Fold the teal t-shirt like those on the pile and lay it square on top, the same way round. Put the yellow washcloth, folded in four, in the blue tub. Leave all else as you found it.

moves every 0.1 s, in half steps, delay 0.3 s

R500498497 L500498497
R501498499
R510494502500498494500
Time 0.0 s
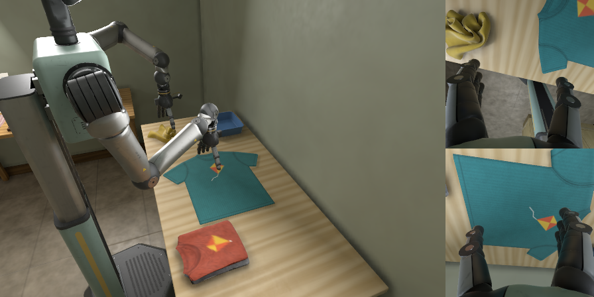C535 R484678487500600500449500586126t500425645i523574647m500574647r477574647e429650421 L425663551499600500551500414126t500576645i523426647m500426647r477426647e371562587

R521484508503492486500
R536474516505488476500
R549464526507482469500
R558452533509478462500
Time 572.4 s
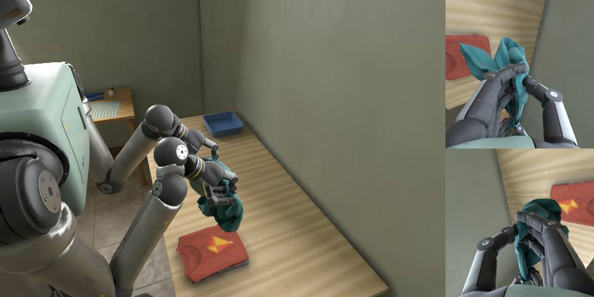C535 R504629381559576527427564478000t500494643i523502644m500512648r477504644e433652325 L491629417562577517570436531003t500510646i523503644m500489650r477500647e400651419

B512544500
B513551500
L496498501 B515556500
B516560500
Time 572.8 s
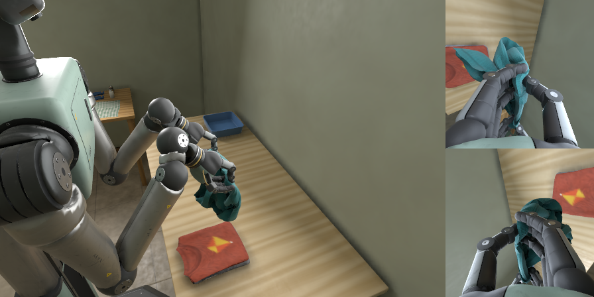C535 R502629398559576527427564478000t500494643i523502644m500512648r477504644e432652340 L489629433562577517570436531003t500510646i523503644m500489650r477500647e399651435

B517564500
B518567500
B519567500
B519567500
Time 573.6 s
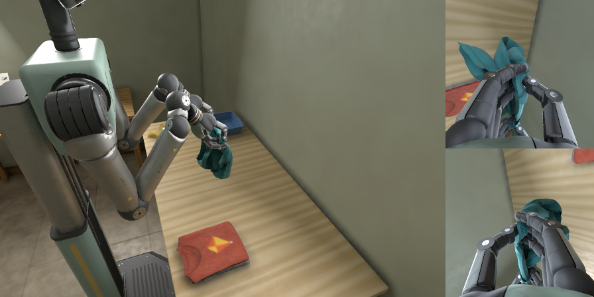C535 R497629455559576527427564478000t500494643i523502644m500512648r477504644e427652397 L484629490562577517570436531003t500510646i523503644m500489650r477500647e394651492

B513549500
B511543500
B510536500
B508527500
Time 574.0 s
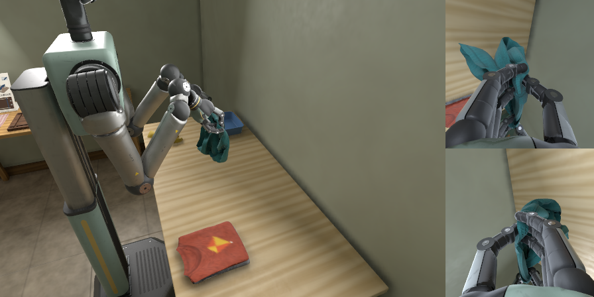C535 R495629480559576527427564478000t500494643i523502644m500512648r477504644e425652422 L482629516562577517570436531003t500510646i523503644m500489650r477500647e391651516

B505519500
B502510500
hold
hold
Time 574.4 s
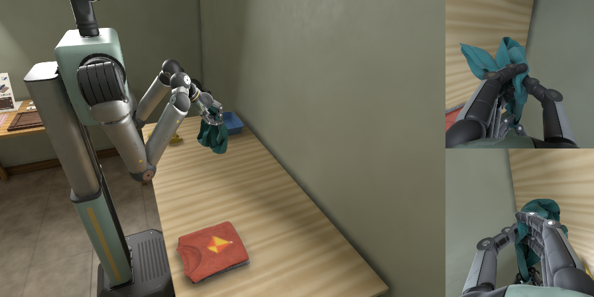C535 R494629493559576526427564478000t500494643i523502644m500512648r477504644e423652435 L481629529562577516570436531003t500510646i523503644m500489650r477500647e391651529

hold
hold
hold
hold
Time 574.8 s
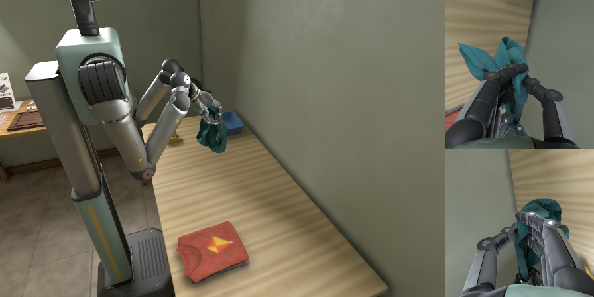C535 R494629493559576527427564478000t500494643i523502644m500512648r477504644e423652435 L481629528562577517570436531003t500510646i523503644m500489650r477500647e390651530

hold
hold
hold
hold
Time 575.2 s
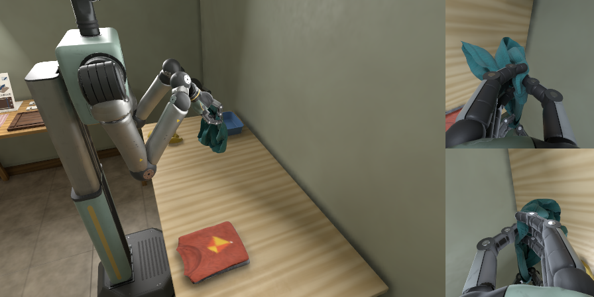C535 R494629494559576527427564478000t500494643i523502644m500512648r477504644e423652435 L481629529562577517570436531003t500510646i523503644m500489650r477500647e390651530

hold
hold
hold
hold
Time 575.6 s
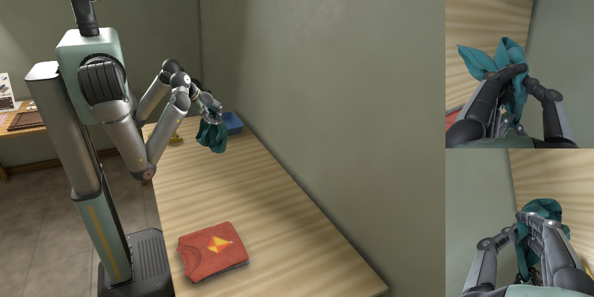C535 R494629493559576527427564478000t500494643i523502644m500512648r477504644e423652435 L481629529562577517570436531003t500510646i523503644m500489650r477500647e390651530

hold
hold
hold
hold
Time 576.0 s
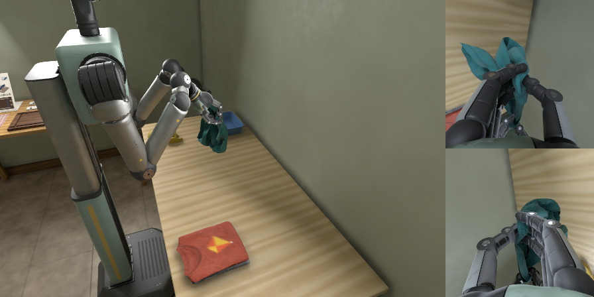C535 R494629493559576527427564478000t500494643i523502644m500512648r477504644e423652435 L481629529562577517570436531003t500510646i523503644m500489650r477500647e390651530

hold
hold
hold
hold
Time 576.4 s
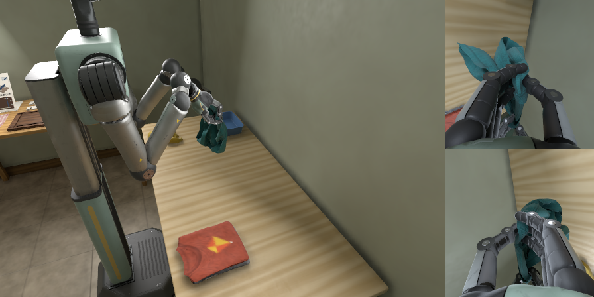C535 R494629493559576527427564478000t500494643i523502644m500512648r477504644e423652435 L481629529562577517570436531003t500510646i523503644m500489650r477500647e390651530

hold
hold
hold
R497502500 L497502500
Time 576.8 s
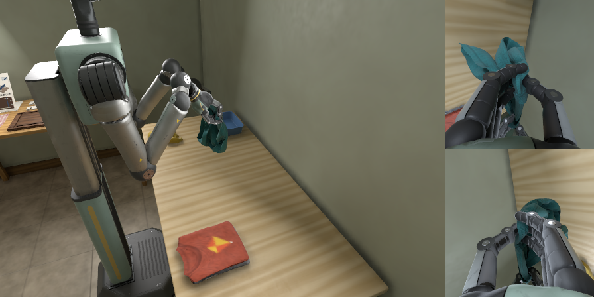C535 R494629493559576527427564478000t500494643i523502644m500512648r477504644e423652435 L481629529562577517570436531003t500510646i523503644m500489650r477500647e390651530

R497512500e501512501 L497512500e503512500
R499526499e501528504 L497526500e504528499
R499538499e501540501 L499538499e503540500
R499548499e500544492 L499548499e497544506
R497552500e499544490 L497550500e493544507
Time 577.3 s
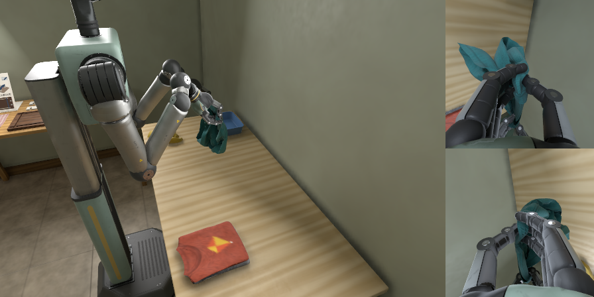C535 R494631493559576527427564478000t500494643i523502644m500512648r477504644e423655435 L481631529562577517571436531003t500510646i523503644m500489650r477500647e390654530

R497546500e499542496 L497544500e497542503
R496538498e500540500 L497538500e501540499
R497538497e501540501 L497538500e503540500
R499540499e500542500 L499540499e501542501
